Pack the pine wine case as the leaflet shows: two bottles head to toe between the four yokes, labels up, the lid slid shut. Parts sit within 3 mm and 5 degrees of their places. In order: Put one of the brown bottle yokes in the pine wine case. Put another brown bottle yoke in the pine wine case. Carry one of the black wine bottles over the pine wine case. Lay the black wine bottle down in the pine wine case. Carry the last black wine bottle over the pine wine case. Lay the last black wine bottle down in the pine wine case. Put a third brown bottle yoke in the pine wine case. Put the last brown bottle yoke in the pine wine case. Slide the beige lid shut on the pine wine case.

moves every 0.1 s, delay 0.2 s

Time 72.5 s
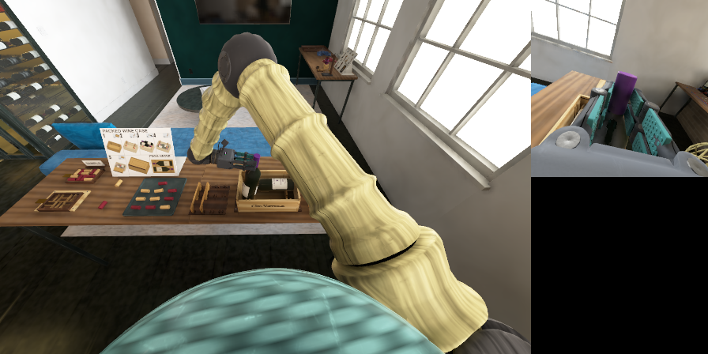C547 R487633396598520501501499400030e494529351 E490547

hold
hold
hold
hold
hold
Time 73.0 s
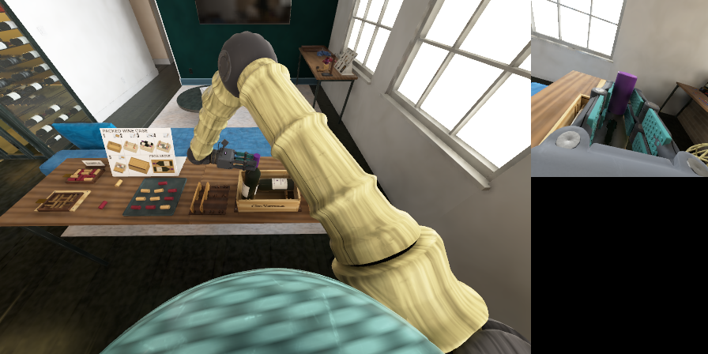C547 R487633397598521502502499400030e494528351 E490547

R501497499
hold
hold
hold
R498503499
R497508499501501501500
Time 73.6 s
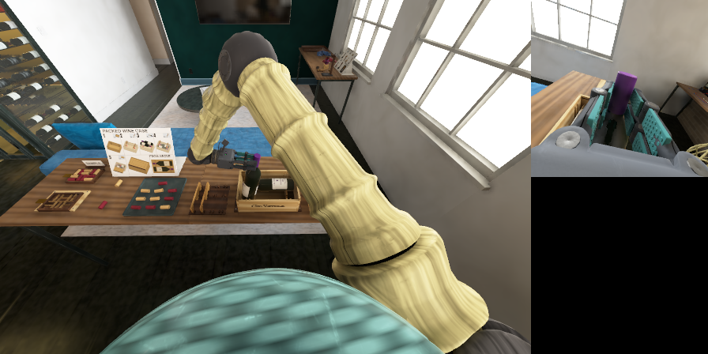C547 R488633397598521502502499400030e494528351 E490547

R498511500
R503511500501500503500
R513509499501499507500
R523506500501500512500
R528508500501500515500
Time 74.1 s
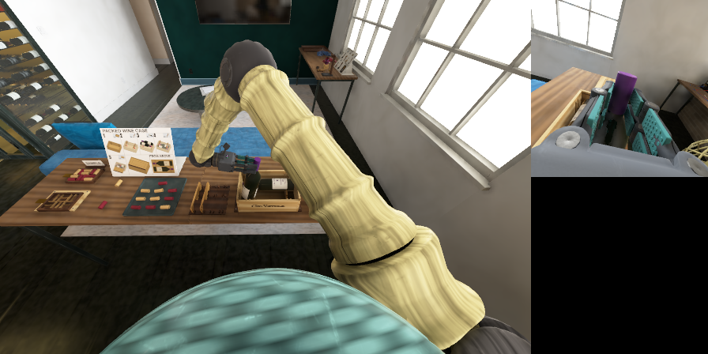C547 R488638397597524501501500400030e495532352 E490547

R529511500500500516500
R531515501500500517500e550482512
R532519500500501519500
R532523500500501520500
R529526500499501521500
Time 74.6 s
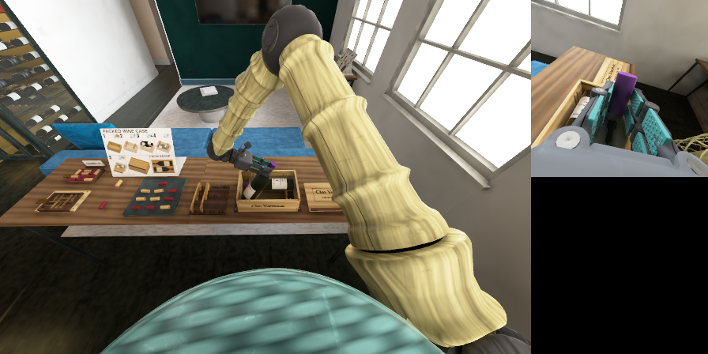C547 R505644398586551502502501400030e515520358 E490547

R525529500499501521500
R520532499499501521500
R517536499499501521500
R515537500499500521500
R516534500500499519500
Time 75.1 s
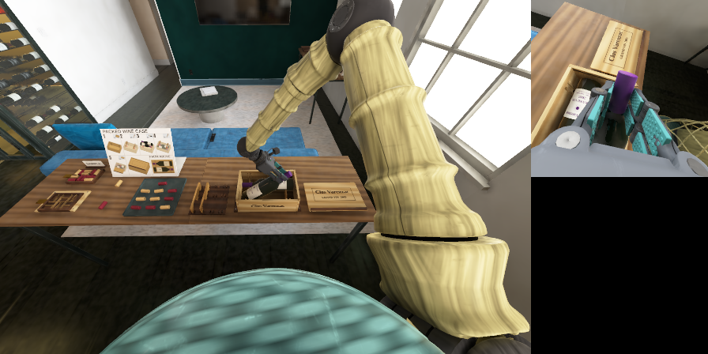C547 R521658398561579501501501400030e547516362 E490547

R516532498500500518500
R513529498500500516500
R510528498500500515500
R507526499500500514500
R505525499500500513500
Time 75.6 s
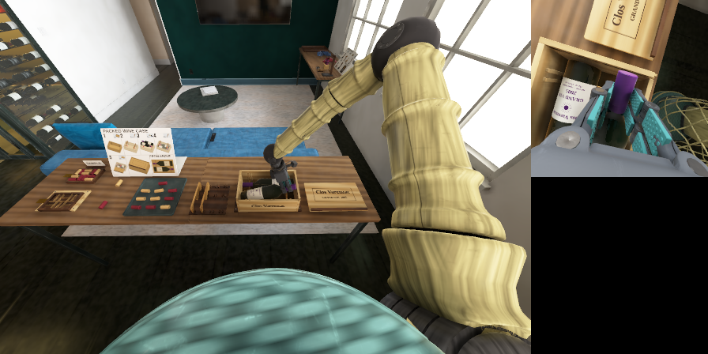C547 R529677397530595501501501400030e575525365 E490547

R503522499500499511500
R501519499501499510500
R501517499501499509500
R500516499500499507500
R499509499
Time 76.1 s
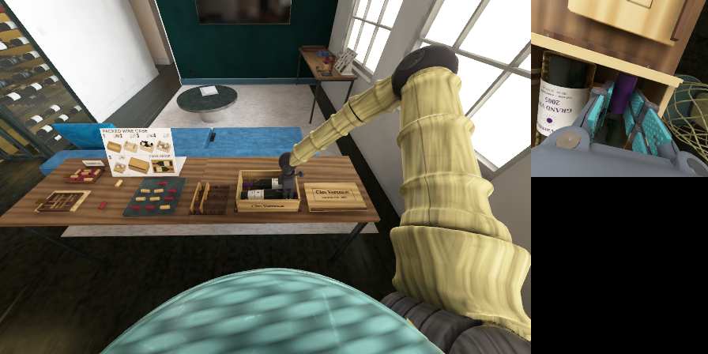C547 R532690397506600501501501400030e593536365 E490547

R499502499
hold
hold
hold
hold
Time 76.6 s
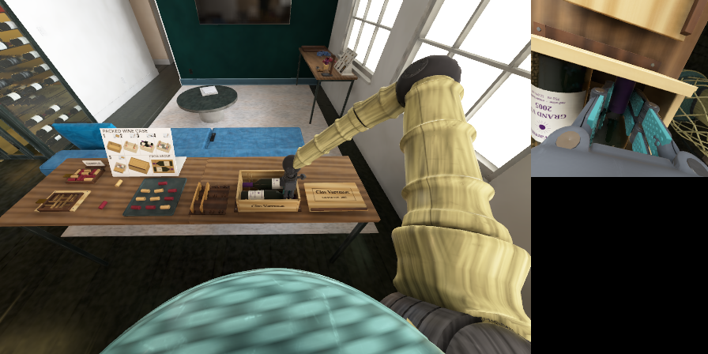C547 R532693398501600501501501400030e598540365 E490547

hold
R498499499
R497498499
R497497500
R497496500
R497496500
hold
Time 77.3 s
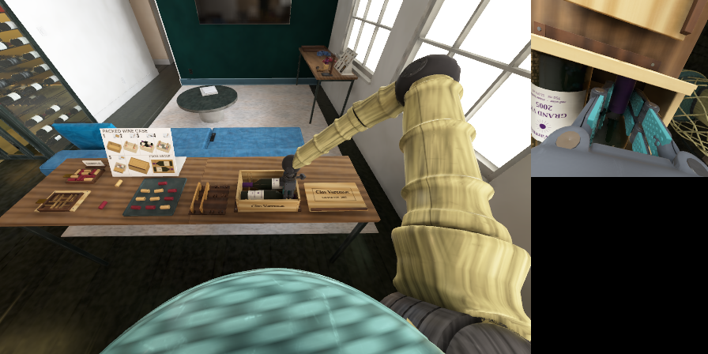C547 R531693397501600501501501400030e597540365 E490547

R498499500
R498501499
R499502499
R499502499
hold
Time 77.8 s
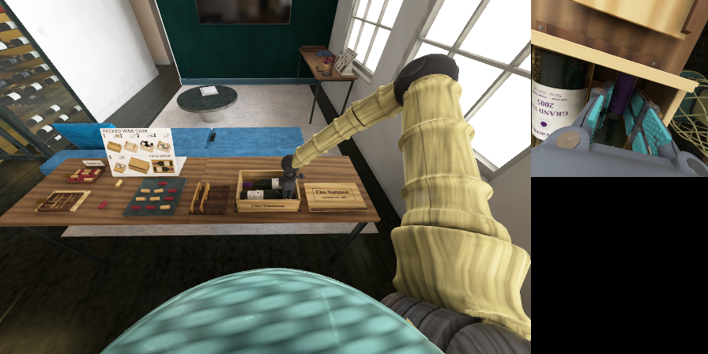C547 R531693398501600501501501400030e597540365 E490547

hold
R499502500500499499510
R499502500500499499509
R499502499
hold
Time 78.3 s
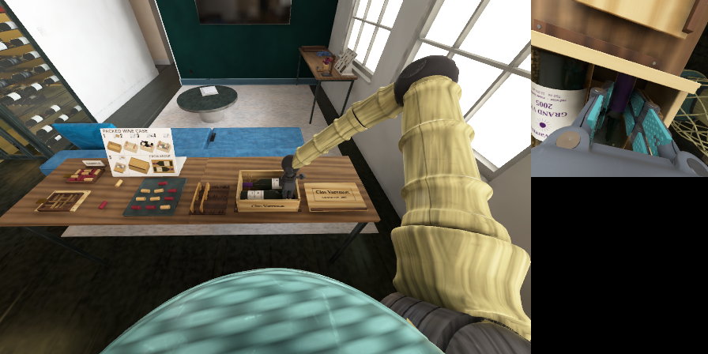C547 R531693398501600501501501400037e597541365 E490547

hold
hold
R500495499
R500486499
R500472500
